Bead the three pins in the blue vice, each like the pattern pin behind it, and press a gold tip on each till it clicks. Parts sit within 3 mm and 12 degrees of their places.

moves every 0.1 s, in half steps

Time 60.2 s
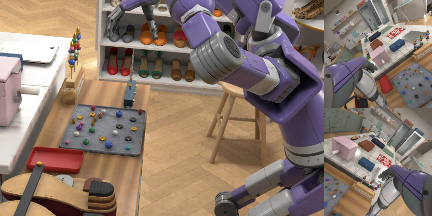C528 R479634685500600500400500507096t515488623i521606624m504606625r487607622e549626727 L494633590500600500600500493096t515512623i521394624m504394625r487393622e543621527

hold
B500498500
B501492500
B502483500
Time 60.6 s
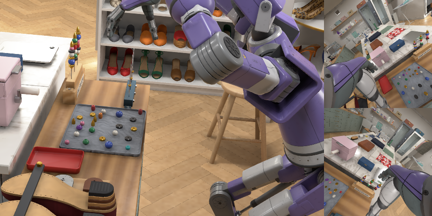C528 R479634686500600500400500507096t515488623i521606624m504606625r487607622e549626728 L494633592500600500600500493096t515512623i521394624m504394625r487393622e543621528

B503476500
B503470500
B503469499
B503469499
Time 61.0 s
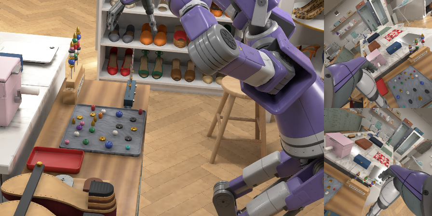C528 R479634699500600500400500507096t515488623i521606624m504606625r487607622e549626740 L493633605500600500600500493096t515512623i521394624m504394625r487393622e542621540

B503473500
B503477500
B502485500
hold
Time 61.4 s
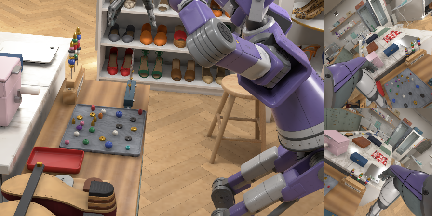C528 R478634709500600500400500507096t515488623i521606624m504606625r487607622e549626750 L493633614500600500600500493096t515512623i521394624m504394625r487393622e542621550

hold
hold
hold
hold
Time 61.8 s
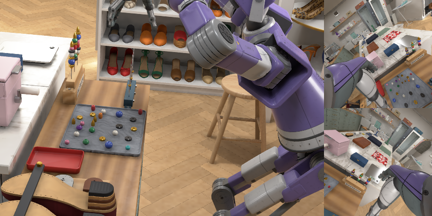C528 R478634707500600500400500507096t515488623i521606624m504606625r487607622e549626749 L493633613500600500600500493096t515512623i521394624m504394625r487393622e542621550

hold
hold
hold
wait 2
Li499500500m500505500r500501500
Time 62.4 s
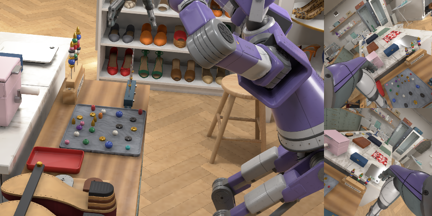C528 R478634708500600500400500507096t515488623i521606624m504606625r487607622e549626750 L493633613500600500600500493096t515512623i521394624m504394625r487393622e542621550

Li497500500m500529496r500518501
Li496500500m501553477r501548490
Li495500500m502552460r502562461
Lm502530456r502543450
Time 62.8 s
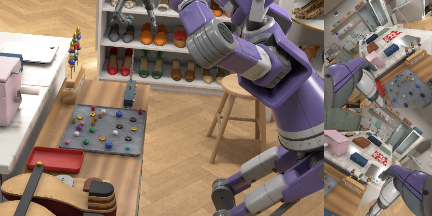C528 R478634708500600500400500507096t515488623i521606624m504606625r487607622e549626750 L493633613500600500600500493074t515512623i516395624m505452594r489454597e542621550

Lm501510472r502516458
Lm500501489
Lm500501497r500500493
hold
R501500501 L500502500t500498501i500508502
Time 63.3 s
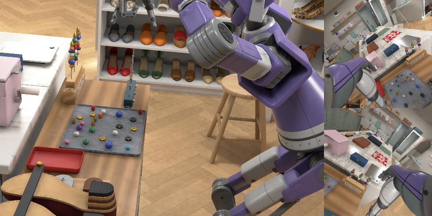C528 R478634708500600500400500507096t515488623i521606624m504606625r487607622e549626750 L493633613500600500600500493072t515512623i515395624m506457575r490460567e542621550

R506496511 L497512500500504500500t500493502i500513502
R513492524 L496528501500510500500t500488501i500516497
R521484541 L493546501500518500500t500487501i500512494
R528480557 L490560501501524501500i500510487
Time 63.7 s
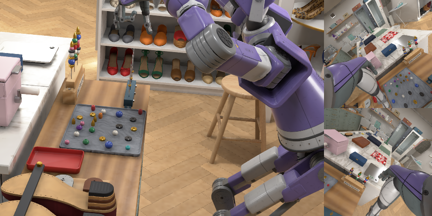C528 R481632712500600500400500507096t515488623i521606624m504606625r487607622e551627752 L492638613500600500599500486051t515501626i515413622m506457575r490460566e542624548

R534476565 L490572501501532501500i501511486
R533476566 L490576501501536501500t500499497i501510489
R533478564 L489576503500538500500t500495492i501510495e513544473
R533480564 L489576503500538500500t500490485i501508499
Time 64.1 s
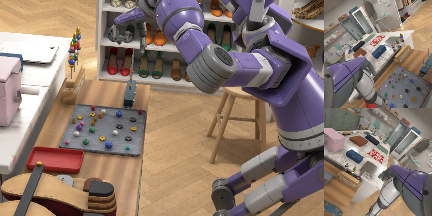C528 R488627726500600500400500507096t515488623i521606624m504606625r487607622e558628758 L490654614499600500592501461038t516495623i516426608m506457575r490460566e544635542

R527482555 L489572503501538501500t501489484
R521484544 L489572503501538501500t501490489i500502500
R513490527 L489572500501538501500t501490495
R507494516 L489574500501538501500t500493499i500502499
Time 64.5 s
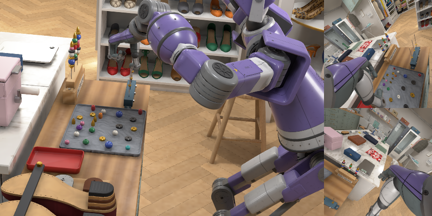C528 R492624736500600500400500507096t515488623i521606624m504606625r487607622e563628761 L487669615499600501578501437021t517481607i517431608m506457574r490460566e545643538

R504498507 L489576503501538501500t500490498i502512495m500500498r500500498
L489576503500538500500t500500499i500499500m500499500r500500499e497526500
L487580501500538500500t501498499i500501500
L487588501501538501500t501501501i499494503m500500501r500500501
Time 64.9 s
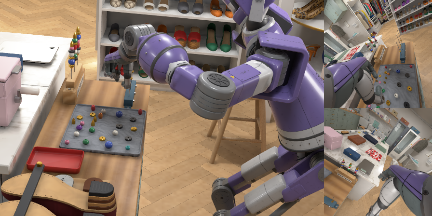C528 R493624737500600500400500507096t515488623i521606624m504606625r487607622e563628761 L485685615499600502558502418015t517475606i518435607m506456574r490460565e545650538

L490584501501530501500i499497501
L493568501500518500500
L499550501500510500500i500499500
L500532500
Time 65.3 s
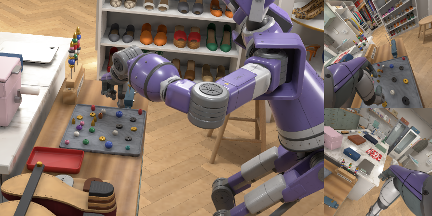C528 R493624737500600500400500507096t515488623i521606624m504606625r487607622e563628761 L483701615499600502544503410015t517475607i517432608m506457574r490460566e544657539

L500518500
L500508500
L500502500
hold
hold
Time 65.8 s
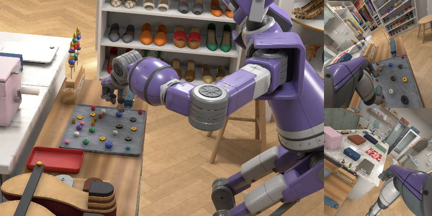C528 R493624737500600500400500507096t515488623i521606624m504606625r487607622e563628761 L483703615499600503543503410015t517475607i517432608m506457574r490460566e544658539

L500514500
L500532500
L501556501e499510501
L501568501e501518501
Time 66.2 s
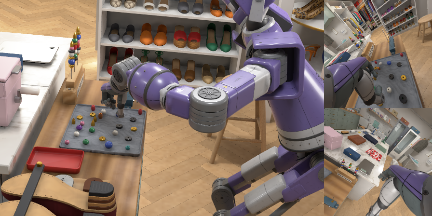C528 R493624737500600500400500507096t515488623i521606624m504606625r487607622e563628761 L484710615499600502543503410015t517475607i517432608m506457574r490460566e544659539

L501560501e500520503
L503550500500498500500
L501532499
L500516500
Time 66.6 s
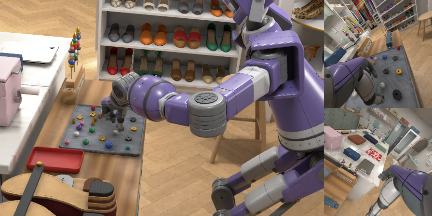C528 R493624737500600500400500507096t515488623i521606624m504606625r487607622e563628761 L484720616499600502544503410015t517475607i517432608m506457574r490460566e544663539

L500506500
L500504500
hold
hold
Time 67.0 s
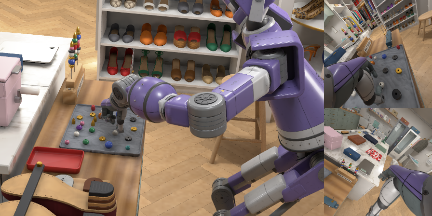C528 R493624737500600500400500507096t515488623i521606624m504606625r487607622e563628761 L484721616499600502544503410015t517475607i517432608m506457574r490460566e544663539

hold
L500504500
L500508500499502501500
L500510500
L500510500
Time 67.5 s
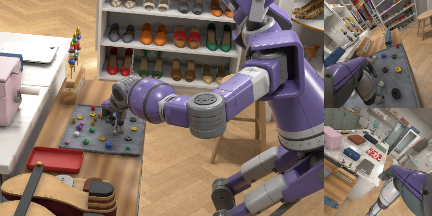C528 R493624737500600500400500507096t515488623i521606624m504606625r487607622e563628761 L484723615498600502543502410015t517475607i517432608m506457574r490460566e544664540

L500510500
L500510500
L500510500
L500510500
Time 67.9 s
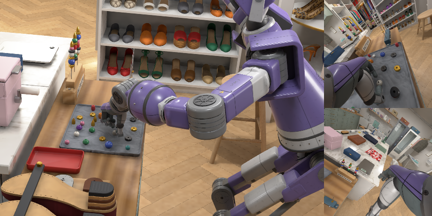C528 R493624737500600500400500507096t515488623i521606624m504606625r487607622e563628761 L484725615498600502543502410015t517475607i517432608m506457574r490460566e544665540

L500508500
L500508500
L500506500
L500506500
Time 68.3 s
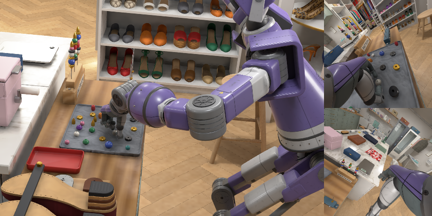C528 R493624737500600500400500507096t515488623i521606624m504606625r487607622e563628761 L484727615498600502543502410015t517475607i517432608m506457574r490460566e544666540

L500506500
L500506500
L500506500
L500506500
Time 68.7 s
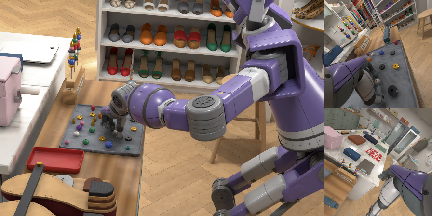C528 R493624737500600500400500507096t515488623i521606624m504606625r487607622e563628761 L484728615498600502543502410015t517475607i517432608m506457574r490460566e544666540

L500506500
L499506499
L499506499
L500500500
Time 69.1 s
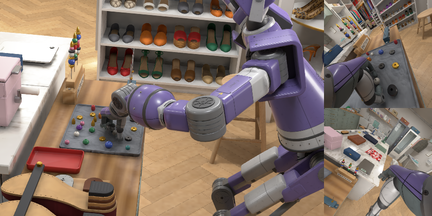C528 R493624737500600500400500507096t515488623i521606624m504606625r487607622e563628761 L484729615498600502544502410015t517475606i517432608m506457574r490460566e544666540

Lt499500500
hold
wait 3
L500496500501500499500
L500492500
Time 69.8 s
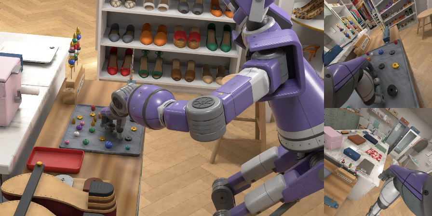C528 R493624737500600500400500507096t515488623i521606624m504606625r487607622e563628761 L484728615499600502543502410015t517474606i517432608m506457574r490460566e544666540

hold
hold
hold
Lt501495500i501505500
hold
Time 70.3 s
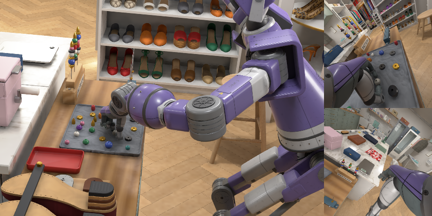C528 R493624737500600500400500507096t515488623i521606624m504606625r487607622e563628761 L484728615499600502544503410014t517474606i517433608m506457574r490460566e544666540

Li500505500
Lt500498500i500505500
Li500505500
Lt500498500i501505500
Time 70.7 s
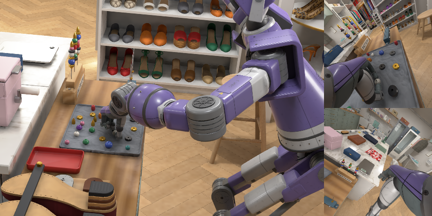C528 R493624737500600500400500507096t515488623i521606624m504606625r487607622e563628761 L484728615499600502544503410006t517469606i518439608m506457574r490460566e544666540

Lt500497500i501505500
Lt500500499i500501499
Lt500498498i500503497m500500497r500500497
hold
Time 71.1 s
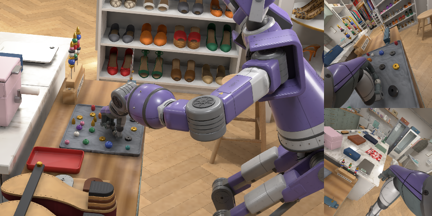C528 R493624737500600500400500507096t515488623i521606624m504606625r487607622e563628761 L484728615499600502543503410005t517469606i518441608m506457573r490460565e544666540

L499492499t501496499i501504499m500500497r500500497
L500480500m500500497r500500497
L500464508500498500500t500497499i501505498m500500497
L503448523m500500497r500500497
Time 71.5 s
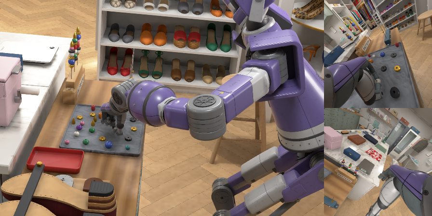C528 R493624737500600500400500507096t515488623i521606624m504606625r487607622e563628761 L484724616499600502544503410004t518468606i519441608m506457569r490459561e544665540

L504440544500496500500
L506438568500494500500m500500497r500499497
L507442583500492500500e458478537
L510444592500492500500e452476545
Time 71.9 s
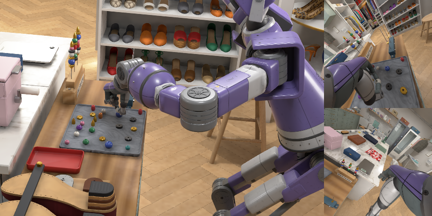C528 R493624737500600500400500507096t515488623i521606624m504606625r487607622e563628761 L485711629499600502548503412004t518468607i518441608m506457566r490459558e538661545

L510448592500492500500m500499499r500499499e451476552
L508450591501490499500e452478557
L508448591501490499500e452476565
L508448591500490500500e455474568
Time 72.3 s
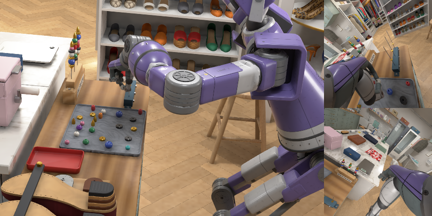C528 R493624737500600500400500507096t515488623i521606624m504606625r487607622e563628761 L487700648499600502553502416004t518468607i518441608m506456565r490458557e527656557

L508446593501490501500e458470574
L508446593501490501500
L508448591500490500500
L508452593500490500500
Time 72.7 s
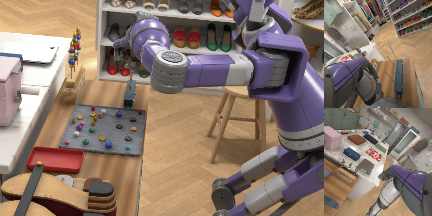C528 R493624737500600500400500507096t515488623i521606624m504606625r487607622e563628761 L489689668499600502559502420004t518468607i518441608m506456565r490458557e519649573

L508458596501490501500
L510470598501490501500e483468599
L511482599500492500500e490470598
L510490600500492500500
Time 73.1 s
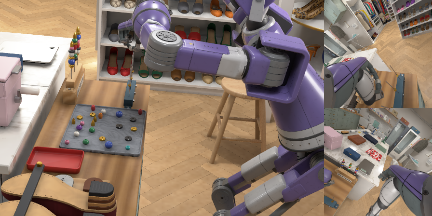C528 R493624736500600500400500507096t515488623i521606624m504606625r487607622e563628761 L491682689499600502565502424004t518468607i518441608m506456565r490458557e515643594

L508502588501494501500
L507510572501496501500
L504514549
L501516524
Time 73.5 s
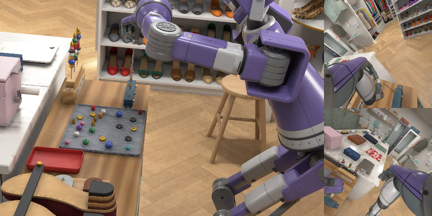C528 R493624737500600500400500507096t515488623i521606624m504606625r487607622e564628761 L492683704499600502567503426004t518468607i518441608m506456565r490458557e515643610

L500514508
L500510503
L500504500
hold
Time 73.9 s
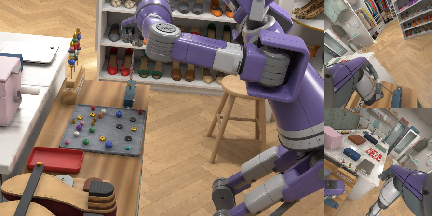C528 R493624737500600500400500507096t515488623i521606624m504606625r487607622e564628761 L492685705499600503567503426004t518468607i518441608m506456565r490458557e515645611

L500500500500498500500
L500500500
hold
hold
L501502499
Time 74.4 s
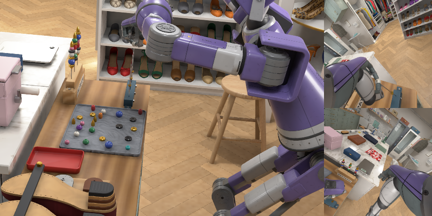C528 R493624737500600500400500507096t515488623i521606624m504606625r487607622e564628761 L492686705499600503568503427004t518468607i518441608m506456565r490458557e515645611

L501506499
L500510500
L500510500
L500508500
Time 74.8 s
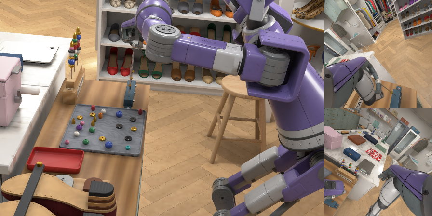C528 R493624737500600500400500507096t515488623i521606624m504606625r487607622e564628761 L492687705498600503568503427004t518468607i518441608m506456565r490458557e515645611

L500506500
L500506500
L500508500
L500510500
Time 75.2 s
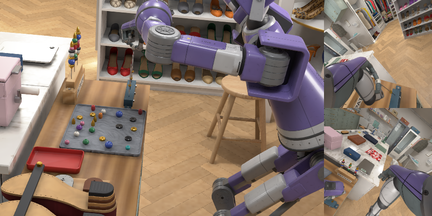C528 R493624737500600500400500507096t515488623i521606624m504606625r487607622e564628761 L492689705499600503568503427004t518468607i518441608m506456565r490458557e515646610

L500512500
L500512500
L500510500
L500510500
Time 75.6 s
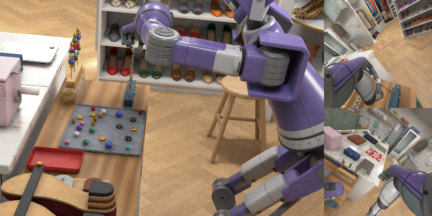C528 R493624737500600500400500507096t515488623i521606624m504606625r487607622e564628761 L492691705498600503568503427004t518468607i518441608m506456565r490458557e515648610

L500512500
L500512500
L500510500
L500510500e499500501
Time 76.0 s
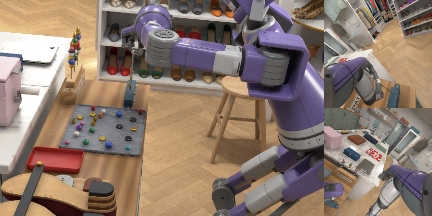C528 R493624737500600500400500507096t515488623i521606624m504606625r487607622e564628761 L492694705499600503568503427004t518468607i518441608m506456565r490458557e515649610

L500510500e499500501
L500510500e500502497
L500508500
L500512500
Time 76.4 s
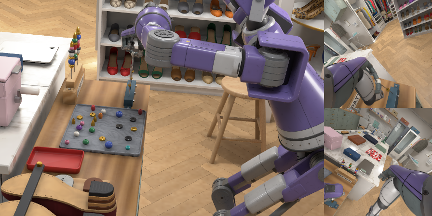C528 R493624737500600500400500507096t515488623i521606624m504606625r487607622e563628761 L492696705498600503568503427004t518468607i518441608m506456565r490458557e515649610

L500514500
L500512500
L500510500
L500510500
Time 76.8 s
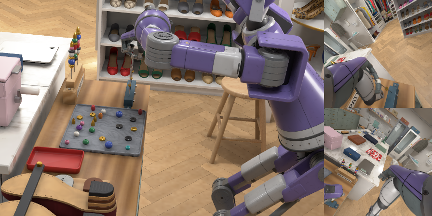C528 R493624737500600500400500507096t515488623i521606624m504606625r487607622e563628761 L492698705499600503568503427004t518468607i518441608m506456565r490458557e515651610

L500510500
L500512500
L500512500
L500512500
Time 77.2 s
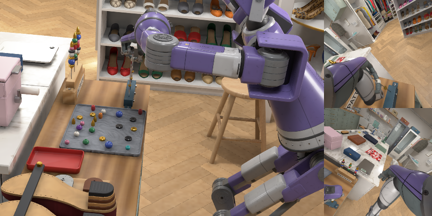C528 R493624737500600500400500507096t515488623i521606624m504606625r487607622e563628761 L492701705498600503568503427004t518468607i518441608m506456565r490458557e515652610

L500512500
L500512500
L500508500
hold
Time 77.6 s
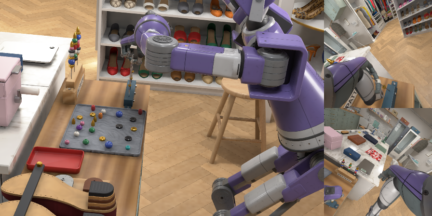C528 R493624737500600500400500507096t515488623i521606624m504606625r487607622e563628761 L492703705499600503568503427004t518468607i518441608m506456565r490458557e515654610

hold
L500496500t499498499i501504498
L500492500t500499499i500501499
L500474500t500501500i500499500
L500454497t500502500i500499500
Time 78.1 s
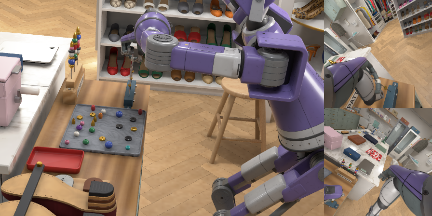C528 R493624737500600500400500507096t515488623i521606624m504606625r487607622e563628761 L492699705498600503568503427005t518468607i518440609m506456565r490458557e515653610

L497430494t500503500i500498500e501456493
L492416486t500503500i500498500
L473426459t499507500i499492499m500501504r500501504
L459454431499502499500t499504500m500500506r500502506
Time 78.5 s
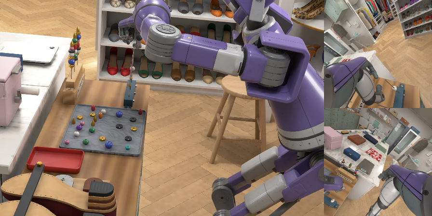C528 R493624737500600500400500507096t515488623i521606624m504606625r487607622e563628761 L488684699498600502568503427013t518474607i518434608m506456567r490458559e515644607

L463488409m500500506r500502506
L476514400m500500505r500501505e501514408
L492532398e508516401
L504540397m500500502
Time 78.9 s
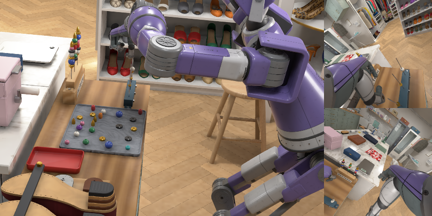C528 R493624737500600500400500507096t515488623i521606624m504606625r487607622e563628761 L484687678498600502567503426016t517475606i517431608m506456573r490460565e515646588

L513542400500502500500
L514544401m500500501
L514544401
L516544400497502500500e544520408
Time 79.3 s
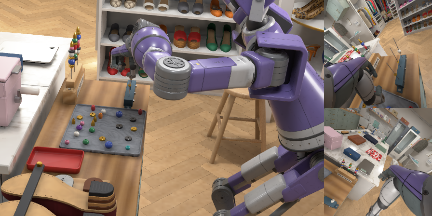C528 R493624737500600500400500507096t515488623i521606624m504606625r487607622e563628761 L487696657498600502567503426016t517475606i517431608m506456574r490460565e522653567

L516544397e552516408
L514542401e558516414
L514544401e564518419
L514544401e569516422
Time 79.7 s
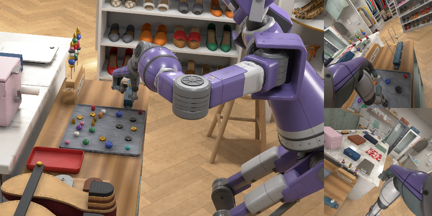C528 R493624737500600500400500507096t515488623i521606624m504606625r487607622e563628761 L491706635498600502566503425016t517475606i517431608m506456574r490460565e534656548

L514546398499502499500e574512429
L513544400e575508436
L513542411
L511544424
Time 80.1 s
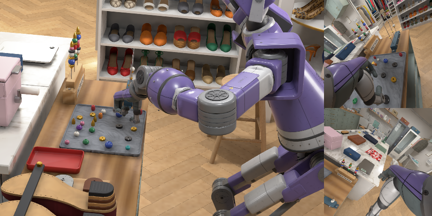C528 R493624736500600500400500507096t515488623i521606624m504606625r487607622e563628761 L494715615498600501565502424016t517475606i517431608m506456574r490460565e549659535

L507538451
L504534470500500500500
L501524487
L500516494
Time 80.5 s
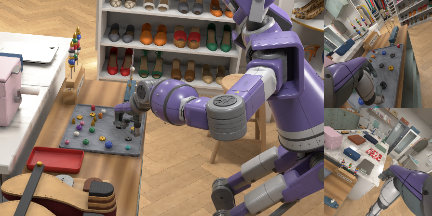C528 R493624737500600500400500507096t515488623i521606624m504606625r487607622e563628761 L494721609498600502565503424016t517475606i517431608m506456574r490460565e555660532

L500508500
hold
hold
hold
L501508501
